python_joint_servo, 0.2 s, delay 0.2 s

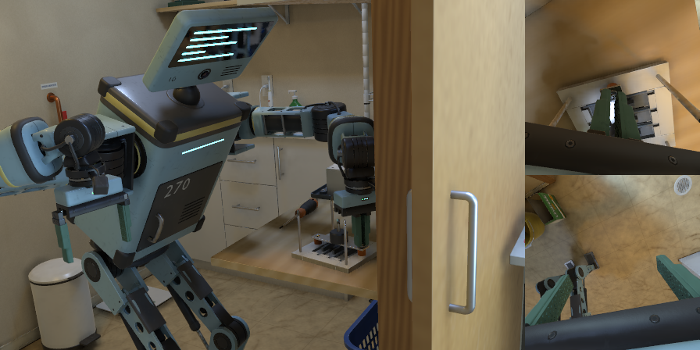R joints 108 104 -55 129 107 -104 39, 295 -467 172, 0 0 -100, -19 -98 0, 110. L joints 123 7 -96 64 -86 86 -161, 600 24 49, 0 1 -100, -61 -79 -1, 7. Torso joints 353. Base. Camera 1112 -1091 542, -55 79 -26, 83 55 -7
right.servo_j([1.882, 1.823, -0.968, 2.255, 1.863, -1.822, 0.675])
right.gripper.move(0.110)
left.servo_j([2.154, 0.123, -1.675, 1.121, -1.492, 1.505, -2.810])
left.gripper.move(0.007)
torso.move(0.353)
base.move(0.000, 0.000, 0.000)

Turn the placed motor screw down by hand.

left.servo_j([2.153, 0.124, -1.675, 1.122, -1.494, 1.504, -2.825])
left.gripper.move(0.017)
